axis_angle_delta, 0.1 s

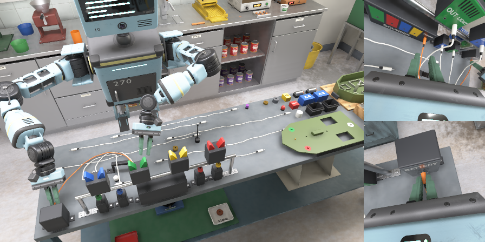R 645 -405 55, 61 0 -79, 1 -100 1, 9. L 571 -24 136, 63 -30 -72, 0 -93 38, 21. Base. Camera 1263 -43 952, -70 19 -69, 28 96 -3

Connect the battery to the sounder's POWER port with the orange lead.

right position: 0.7 0.0 0.0; rotation: -0.09 -0.97 -0.23 0.3; gripper: 0.0
left position: -1.4 0.6 1.3; rotation: 0.38 0.92 -0.04 0.4
base: 0.0 0.0 0.0
